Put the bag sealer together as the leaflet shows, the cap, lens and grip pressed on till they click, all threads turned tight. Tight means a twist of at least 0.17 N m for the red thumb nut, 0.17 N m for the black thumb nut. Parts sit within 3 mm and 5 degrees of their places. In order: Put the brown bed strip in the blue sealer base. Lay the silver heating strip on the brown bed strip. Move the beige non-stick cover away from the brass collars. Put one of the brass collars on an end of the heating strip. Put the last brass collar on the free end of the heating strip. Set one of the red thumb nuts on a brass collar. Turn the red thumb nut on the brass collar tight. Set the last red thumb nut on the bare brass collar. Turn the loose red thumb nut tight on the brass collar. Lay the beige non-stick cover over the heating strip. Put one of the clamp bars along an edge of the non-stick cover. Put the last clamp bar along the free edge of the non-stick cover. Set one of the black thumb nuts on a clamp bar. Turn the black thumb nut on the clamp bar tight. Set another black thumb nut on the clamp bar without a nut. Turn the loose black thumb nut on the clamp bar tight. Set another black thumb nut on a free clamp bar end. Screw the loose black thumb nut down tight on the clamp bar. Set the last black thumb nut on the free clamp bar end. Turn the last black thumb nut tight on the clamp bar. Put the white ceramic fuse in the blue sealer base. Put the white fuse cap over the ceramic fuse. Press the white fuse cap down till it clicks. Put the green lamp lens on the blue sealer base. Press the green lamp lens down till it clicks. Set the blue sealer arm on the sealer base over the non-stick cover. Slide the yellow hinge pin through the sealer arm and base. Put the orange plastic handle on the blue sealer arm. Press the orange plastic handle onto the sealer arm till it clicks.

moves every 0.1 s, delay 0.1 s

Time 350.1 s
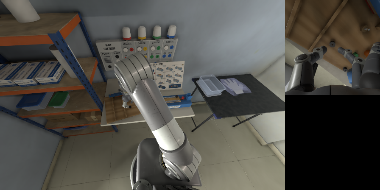C552 R470691374500600500557500582034t500470676i530623659m500527678r470624657e494549312

R501503500
R500507501
R500513501499499500500
R500517500
R500517500
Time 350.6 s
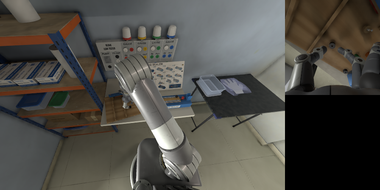C552 R470697374500600499556500583034t500470676i530623659m500527678r470624657e492552315

R500513500
R501509500
R501505500
hold
R500501500
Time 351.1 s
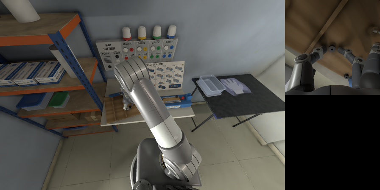C552 R470701374500600499556500583033t500470676i530623659m500527678r470624657e492554317

Rt500505500i500502498m500496500
Rm500495500
Rt500505500
Rt500506500m500495500
Rt500502500m500499500
Rt500505498i500501499m500494498r500498502
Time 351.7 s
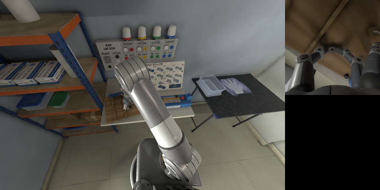C552 R470701374500600499556501583023t500475676i530622660m500521678r470624657e492554317

Rt500508497i500497502m500489496r500493506
Rt500509497i500493505m500488496r500493506
Ri500493506m500490497r500492506
Ri500495503r500492506
Ri500498501r500492506
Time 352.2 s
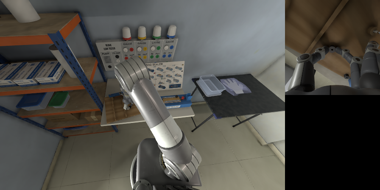C552 R470701374500600499556501583018t500477675i530611668m500519677r470616664e492555317

Rt500507498i500497502r500492505
Ri500493504r500492505
Rr500492505
Rr500492505
Ri500495502r500493504
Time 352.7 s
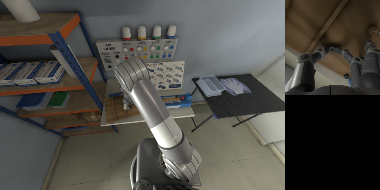C552 R470701374500600499556500583018t500477675i530603672m500519677r470604672e492555317

R500500500i500495502
R500497500i500495502
R501492500500499500500i500495502r500498501
R504484500500495500500
R509477501500491500500
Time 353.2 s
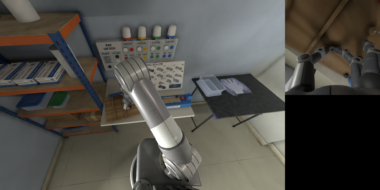C552 R471699374500600499555500584018t500477675i530596675m500519677r470598675e493552315

R517470501500484500500
R524466502500476500500
R531464502500469500500
R537465502499465500500
R540469503499463500500
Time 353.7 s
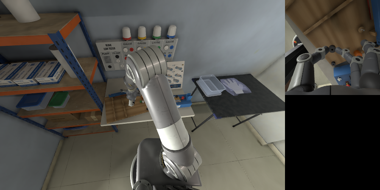C552 R483681375500600500513500599018t500477675i530595676m500519677r470598676e510539310

R542475503500462500500
R546483503500462500500
R549490503499462499500
R551496504499462499500
R552499504500462500500
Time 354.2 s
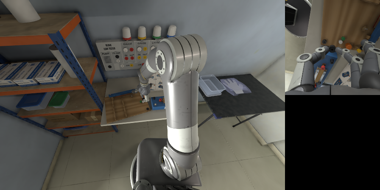C552 R508671377500600500443500582018t500477675i530595676m500519677r470598676e529533308

R553501503500462500500
R553500504500462499500
R552500504500462499500
R552500503500462499500
R553500503500463499500
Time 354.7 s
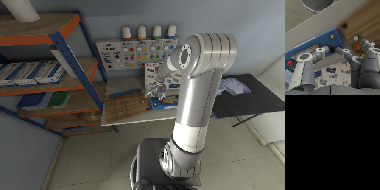C552 R538671379500600500402500522018t500477675i530595676m500519677r470598676e545533308

R553500504500463500500
R553500504500462500500
R553501503500462499500
R551503503500463499500
R547506503500464500500
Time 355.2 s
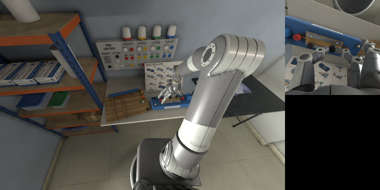C552 R568671381500600500413500451018t500478675i530595676m500519677r470598676e561535309

R538510503501470500500e523509504
R528512502501477500500e521509504
R517510501500486499500e518508502
R508508500500493499500
R503504500
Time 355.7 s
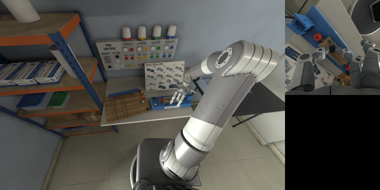C552 R584676382500600500442500418018t500478675i530595676m500519677r470598676e572540311

R500501500500499500500
hold
R500500500
hold
R500502500500499500500
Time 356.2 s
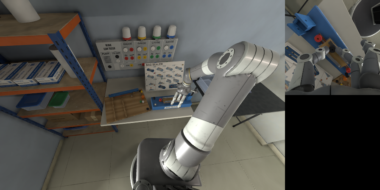C552 R584677382500600500444500417018t500478675i530595676m500519677r470598676e572540311

R500504500500498500500e507503499
R500507500500498500500e510504499
R499508499501498500500e508504501
R499507500501498500500
R499505500
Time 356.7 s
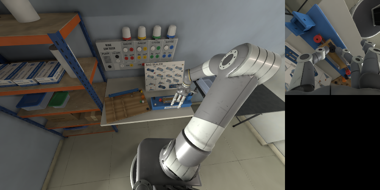C552 R584680382500600501447501415018t500478675i530595676m500519677r470598676e576542312

R500504500
R500503500m500489496r500499500
hold
hold
Rt500503499m500495499
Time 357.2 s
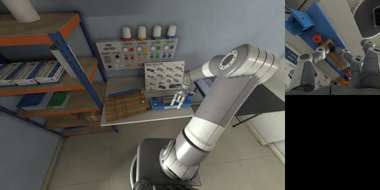C552 R584681382500600501447501415017t500478675i530595676m500518677r470596676e576542312

Rt500501500m500500501
Rt500499500m500502500
Rt500497500m500503500
Rt500497500
hold
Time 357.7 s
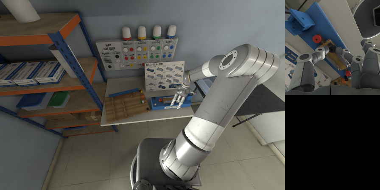C552 R584682382500600501447501415022t500476675i530595676m500521677r470596676e576543312

Rt500499500
Rt500499500
hold
hold
Rt500501500i500530481r500528481
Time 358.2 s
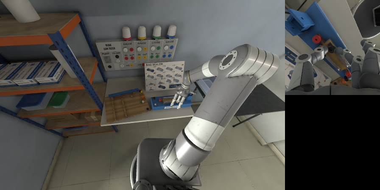C552 R584682382500600501447501415025t500473676i530595676m500522677r470596676e576543312

Rt500505498i500527484m500493498r500525484
Rt500510497i500513492m500485495r500513492
Rt500510497i500496503r500493505
Rt500507498m500492497r500492506
Rt500503500i500495504m500498500r500493505
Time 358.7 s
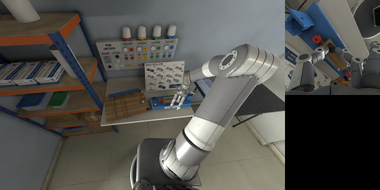C552 R584682382500600501447501415016t500477675i530615665m500516676r470613666e576543312

R501501500499503500500i500498501r500498501
R500502500499508500500i500501499r500501499
R500503500500520501500t500503500i500503497m500497500
R500503499500536501500i500501499r500503498
R500503499500545500500
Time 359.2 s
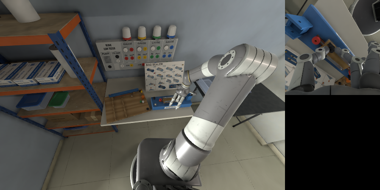C552 R584681382500600501429500429015t500478675i530614666m500517676r470611667e574542313

R500503500499548500500
R500503499499548501500
R500503499500548501500m500497499
R500503499500548500500
R500503500499548500500i500499501r500499500
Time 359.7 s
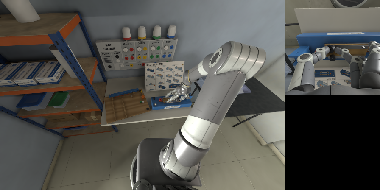C552 R584681382500600501401500513015t500478675i530613666m500516676r470613666e566541316

R500503500499548501500t500501500m500498500
R500503499500548501500t500501500i500500499m500500501r500501500
R499502499500525500500t500498500i500500499m500502500r500501500
R498501500500484500500t500497500i500501499m500503500
R499501500500457500500t500496500m500504500
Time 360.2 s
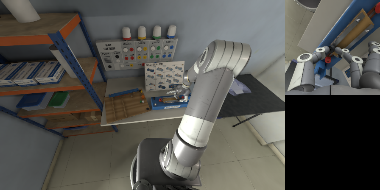C552 R584681382500600501428499570017t500477675i530612666m500517676r470613666e562541317

R500499500500448500500t500496500m500504500
R500499500500448500500
R500499501500448500500t500498500e512501495
R500500500500448499500i500501499m500502500r500502499
R500501500500449499500i500506496m500503501r500506495
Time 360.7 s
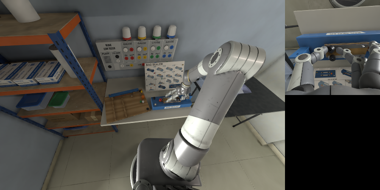C552 R584681382500600500402500478026t500473675i530613666m500522676r470613667e569541314

R500502500500449500500t500504500i500511491m500498501r500511491
R500502500500448500500i500510492m500498501r500510492
R500502500500473500500m500497501
R500501500500517501500t500500501m500500501
R499500500500545501500t500503499i500498502m500495498r500499501
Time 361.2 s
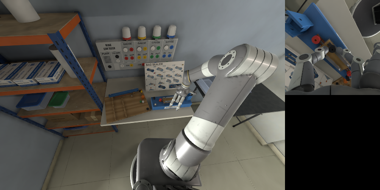C552 R584682382500600500440500420022t500475676i530624657m500521678r470625657e575543313

R500500500500553500500t500509497i500494505m500486495r500495504
R500500499500554500500t500514494i500493506m500479491r500491507
R500499500500554500500t500513495i500492506m500482492r500492506
R500499500500554500500t500514495i500492506m500482492r500492506
R500499499500554500500i500492506m500482493r500492506
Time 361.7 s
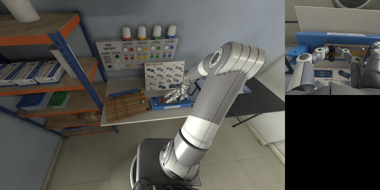C552 R584682382500600500401500510018t500477675i530616664m500518677r470616664e566541316

R500499499500553500500t500507498i500499501m500491497r500498502
R499499499499553500500t500499500i500505497m500499500r500504497
R499499499500528500500t500498500m500501500
R499499499500484500500t500497500m500502500
R500498499500455500500t500497500i500502498m500503500
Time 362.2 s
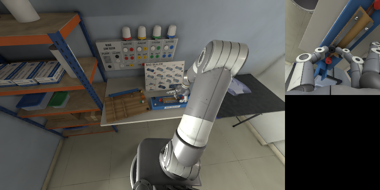C552 R584682382500600501433500574021t500475675i530618663m500519677r470616664e561541317

R501498500500447500500i500499500
R500498500500446500500e514500495
R500499500500446500500t500501500i500501499m500502500r500503498
R500500500500447500500t500500501m500503500r500505496
R500501500500447500500i500506496m500503500r500506495
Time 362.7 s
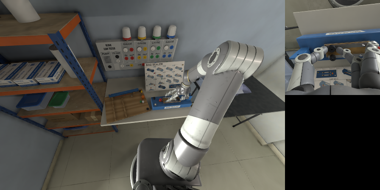C552 R584681382500600500402500481026t500473675i530612667m500523677r470619662e570541314

R500502500500447500500t500504500i500512490m500496500r500505495
R500502500501447500500t500505500m500497501
R500501500501471500500t500505500m500496501r500502498
R500501500500516500500t500502499m500499499r500501500
R499501500499545500500t500506497i500497503m500491496r500497503
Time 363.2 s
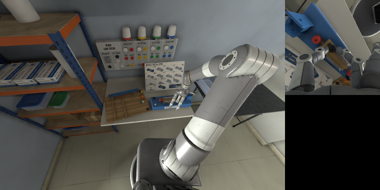C552 R584682382500600501440500420022t500476676i530624658m500521678r470624657e575543313

R499500500500554500500t500511495i500493506m500484493r500493506
R500499499500554500500t500513495i500493506m500483493r500493506
R500499499500554500500t500514495i500492506m500482493r500492506
R500499499500554500500i500492506r500492506
R500499498500553501500i500492506r500492506
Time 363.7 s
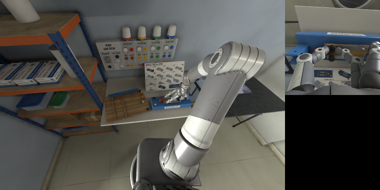C552 R584682382500600501401500510017t500477675i530615665m500518676r470616664e566541316

R499499498500553501500t500507498i500499501m500491497r500499501
R499499499499554500500t500499500i500505497m500499500r500505497e479500507
R498499499499529500500t500498500m500501500
R498498499500484500500t500497500m500502500
R500498499500455500500t500498500r500501499
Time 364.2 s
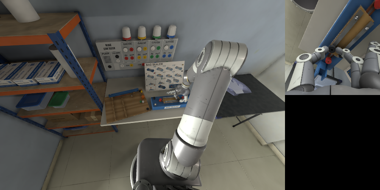C552 R584682382500600500433500574021t500475676i530615665m500519677r470617664e561541318

R501498499500447500500m500502500
R500499500500446500500
R500499500500446500500i500503498m500502500r500502498
R500500500500447500500t500499500i500505496m500503500r500504496
R500501500501447500500i500505496m500503501r500506495
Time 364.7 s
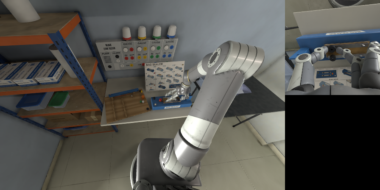C552 R584681382500600500402500481025t500473676i530617664m500522677r470618663e570541314

R500502500501447500500t500504500i500507494m500497501r500507495
R500502500500447500500m500497501
Ri500504496m500496500
R500500500500515500500t500501500m500498499e492498503
R499500500500544500500t500505498i500498501m500491496r500498502
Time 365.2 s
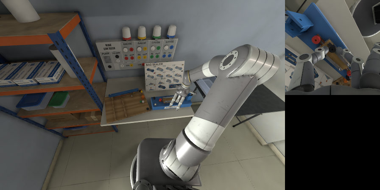C552 R584682382499600500440500420022t500476676i530623659m500521678r470624658e575543313

R499500500500552500500t500510496i500496503m500484493r500494505
R500500499500552500500t500513495i500494505m500482493r500491508
R500500499500552500500i500494504r500491507
R500499499500552500500t500513495i500496503m500482493r500492506
R500499499500552501500i500496502r500494505
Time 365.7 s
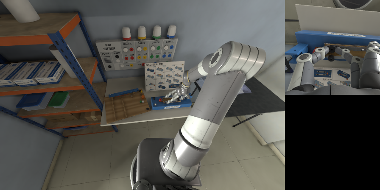C552 R584682382500600501400500506018t500477675i530611668m500518676r470613667e566541316

R500500498500552501500t500507498i500501499m500491497r500501499
R499499498499552500500t500499500i500504497m500499500r500506496
R499499498499540500500t500498500m500501500
R499500499500518500500t500497500m500502499r500503498
Rt500498500m500502499r500502499
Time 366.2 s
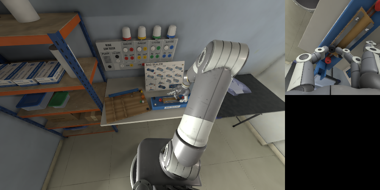C552 R584682382500600500440500580022t500475675i530608670m500520677r470614666e559541318

Rt500498500
Rt500499500
R500499500500488500500i500507495m500502501r500503498
R500498500500466500500t500499500m500503501r500507494
R500498500500452500500i500512490m500503501r500506495
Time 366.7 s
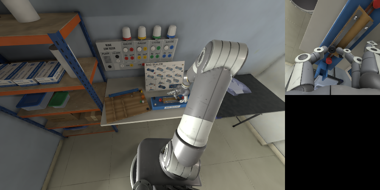C552 R584682382500600500429500571026t500473675i530611668m500522677r470615665e562541317

R500498500500449500500i500510492m500503501r500507494
R500498500500449500500i500509492r500506495
R500499500500448500500i500509492e512501495
R500500500500448500500i500505496
R500501500500449500500i500505496
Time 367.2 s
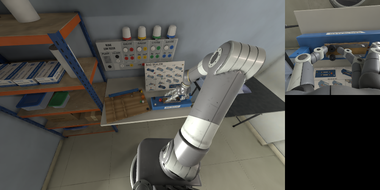C552 R584681382500600500402500478030t500472675i530621660m500525678r470624657e570541314

R501502500500449500500t500504500m500496500
R500502500500448500500
R500501500501473500500m500495500
R500500500501517500500t500499500m500499500
R499500500500545500500t500503499i500500499m500494498r500499501
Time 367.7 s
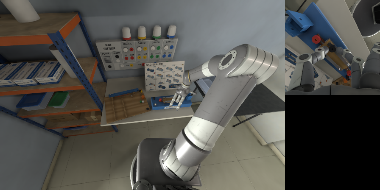C552 R584681382500600501440500420022t500476675i530623658m500521678r470625657e575542313

R499500500499553500500t500509497i500497502m500486495r500496504
R500500500499554500500t500514495i500494505m500479492r500492507
R501500499500554500500t500514495i500493505r500491507
R500500499500554500500i500495504r500492507
R500500498500554500500i500496503r500492506
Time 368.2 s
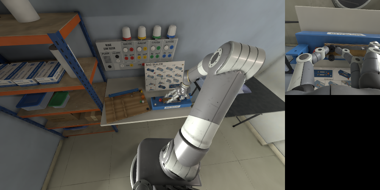C552 R584681382500600501401500510018t500477675i530611668m500518677r470616664e566541316

R500500498500553501500t500507498i500501499m500491497r500499501
R499500498500553501500t500499500i500504497m500499500r500504497
R499500498499529500500t500498500m500501500
R498499498499484500500t500497500m500502500
R499499499500454500500t500497500m500502500
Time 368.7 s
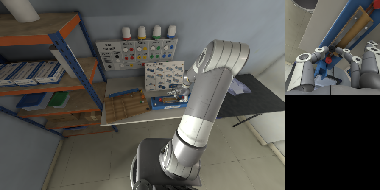C552 R584681382500600500433500574022t500475675i530610669m500520678r470616664e561541317

R501498500501447500500i500503498m500502500e513499494
R501498500500446500500t500499500i500506495m500503500r500503498
R500499500500446499500i500507494m500504500r500505496
R500500500500447499500t500499500i500510492r500505495
R500501500500447500500i500510492r500504496
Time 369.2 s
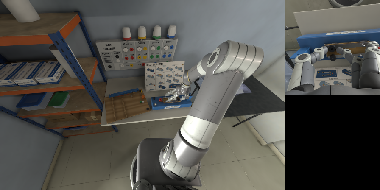C552 R584681382500600500402500481028t500473675i530613667m500524678r470620661e569541314

R500502500500447500500t500504501i500511491m500496501r500504496
R500502500500447500500t500504501
R500502500500472500500
R500501500500516500500t500502500m500497499
R499500500500545500500t500506498i500499501m500490497r500503498
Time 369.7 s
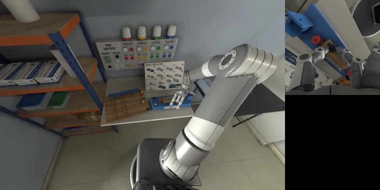C552 R584682382500600500440500420022t500476676i530624658m500521679r470620661e574542313

R499499500500553500500t500511496i500494505m500484494r500498501
R500499500500554501500t500512495i500490508m500483493r500494505
R500500500500554501500t500513496m500484494r500492506
R500499499500554500500t500511497i500492506m500486495r500492506
R500499499500554500500i500492505r500492506
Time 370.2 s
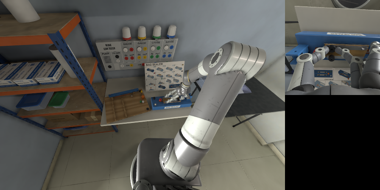C552 R584682382499600500401499510018t500477676i530615665m500518678r470614666e566541316

R499499499500553500500t500505498i500498502m500493497r500499501
R499499499499553500500t500500499i500504497m500499500r500504497
R499499499500528500500t500498500m500501500
R499499499500484500500t500497500i500503498m500502500
R499498499500455500500t500497500i500505496m500503500e511499495
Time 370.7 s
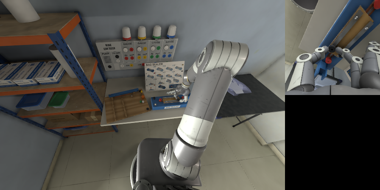C552 R584681382500600501433500574022t500475676i530612668m500520678r470612668e561541317

R501498500500447500500t500497500i500505496m500503500r500504497
R500499500500446500500t500498500i500508493m500504500r500505496
R500499500500446500500i500509493r500505496
R500500500500446500500i500508493m500503500r500505496
R500501500500447500500i500508494r500505496
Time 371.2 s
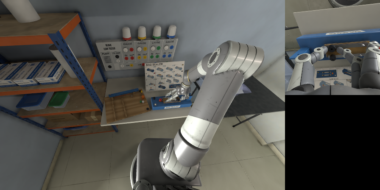C552 R584681382500600500402500481029t500472676i530617664m500525678r470613667e570541314

R500502500500447500500t500505500i500507494m500495500r500511490
R500502500501447500500m500495500r500510491
R500501500501472500500t500505500m500495500
R500500500500516500500t500503499m500496499r500506494
R499500500500545500500t500507497i500497502m500490496r500503497
